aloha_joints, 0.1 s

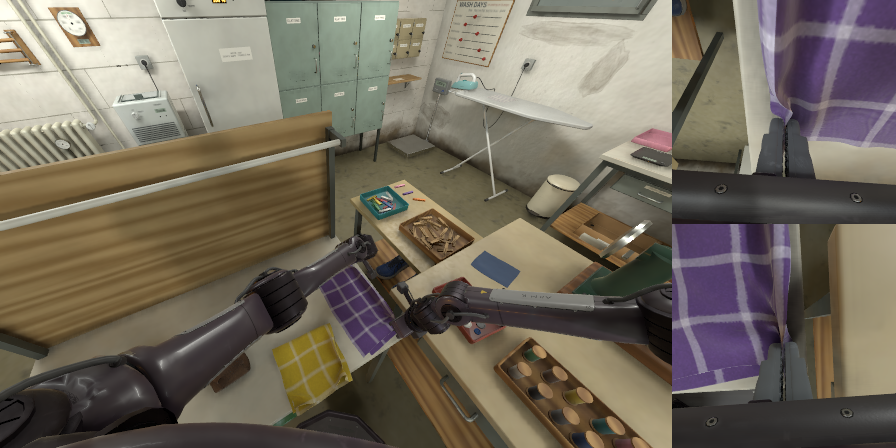R joints 77 41 -123 101 -31 -22 101, 445 -140 824, 25 20 -95, 62 -78 0, 2. L joints 52 -12 -53 20 -10 -60 -86, 667 49 821, 37 30 -88, -62 78 0, 2. Torso joints 837. Base. Head 9 45. Camera 138 10 1550, 70 11 -71, 15 -99 0
[0.900, -0.207, -0.930, 0.345, -0.179, -1.040, -1.501, 0.02, 1.346, 0.723, -2.154, 1.756, -0.538, -0.376, 1.770, 0.02, 0.837, 0.000, 0.000, 0.000, 0.149, 0.779]

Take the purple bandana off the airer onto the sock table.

[0.901, -0.207, -0.929, 0.343, -0.179, -1.038, -1.502, 0.01, 1.349, 0.722, -2.151, 1.748, -0.549, -0.367, 1.772, 0.00, 0.837, 0.000, 0.000, 0.000, 0.149, 0.779]
